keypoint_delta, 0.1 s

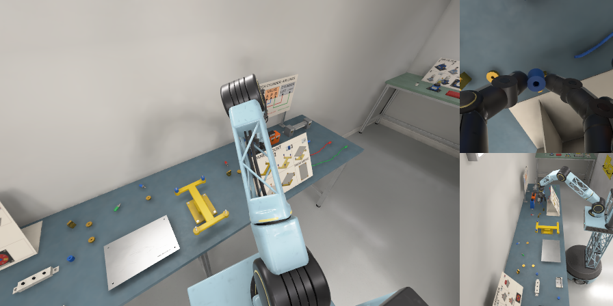R 152 796 881, -3 100 1, 100 3 8, 17, tips 0 -22 175, 30 95 176, 0 19 177, -30 94 176. Base. Camera 927, 0 67 74, 100 0 0

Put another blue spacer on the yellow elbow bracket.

R439498466515501499485500497t500506498i500500500m500491497r500500500 B500500500
